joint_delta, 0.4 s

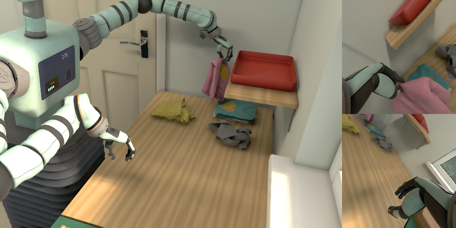R joints 58 63 -59 144 69 -99 101, 380 -129 152, 0 0 -100, 94 35 0, 30, tips 13 18 104, 18 61 105, 3 61 105. L joints 106 89 -112 72 127 -46 12, 587 524 258, 0 0 -100, -100 -5 0, 0, tips 8 -38 102, 18 -44 105, 1 -48 106. Torso joints 227. Base. Camera 721 -740 723, -24 82 -52, 95 30 2

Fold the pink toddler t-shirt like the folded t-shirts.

R500501500501500500500500t500500500i500499500m500500500 L527526485569440508565500t508477488i498517491m502511494 B509516498
